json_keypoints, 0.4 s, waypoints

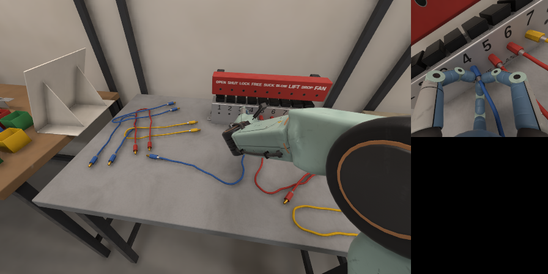R 677 120 915, 90 -24 -36, -43 -49 -76, 10, tips 0 -17 133, 10 7 134, -8 6 134. Base. Camera 91 222 1318, 75 11 -66, 14 -99 0
{"arm": {"points": [569.1, 148.7, 958.2, 683.9, 126.9, 926.8, 671.0, 112.2, 904.0], "thumb": [0.0, -17.2, 132.6], "index": [9.9, 6.7, 134.0], "middle": [-8.0, 6.0, 133.7]}, "base": [0.0, 0.0, 0.000]}

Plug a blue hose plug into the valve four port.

{"arm": {"points": [578.4, 149.3, 959.6, 693.3, 127.7, 928.5, 679.9, 112.5, 905.0], "thumb": [0.0, 3.7, 117.6], "index": [-16.1, -9.4, 106.0], "middle": [17.0, -9.6, 106.7]}, "base": [-0.3, 0.0, 0.000]}
